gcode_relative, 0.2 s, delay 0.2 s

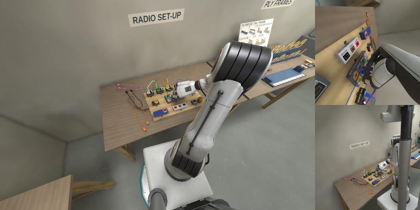R 537 -161 61, 63 10 -77, -15 99 0, 0, tips 25 53 154, 26 81 155, 9 63 89, -14 60 80, -31 59 72. Base. Camera 12 138 715, 57 -14 -81, -25 -97 0

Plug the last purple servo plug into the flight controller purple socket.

G91 G1 X-0.2 Y-0.5 Z-4.2 A0.4 B-0.1 C-0.3 S0.2
